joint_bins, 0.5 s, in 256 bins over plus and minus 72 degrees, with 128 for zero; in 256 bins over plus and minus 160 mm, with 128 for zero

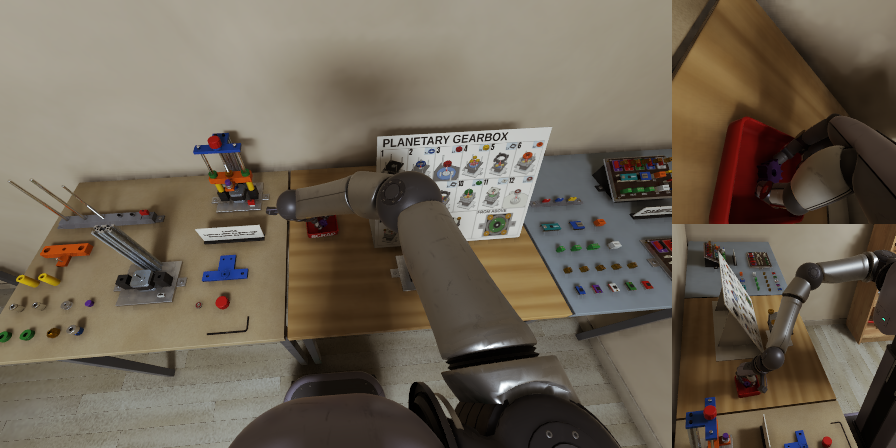R joints 91 -3 46 65 73 67 -72, 564 3 18, -10 -14 -99, 86 -51 -2, 13, tips 12 21 105, 13 54 105, 5 37 55, -9 35 49. Torso joints 809. Base. Camera 122 -5 669, 55 -4 -83, -7 -100 0

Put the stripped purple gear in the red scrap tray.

128 128 128 128 128 128 128 57 128 119 129 127 137 130 128 128 128 128 128 128 128 128 128 128
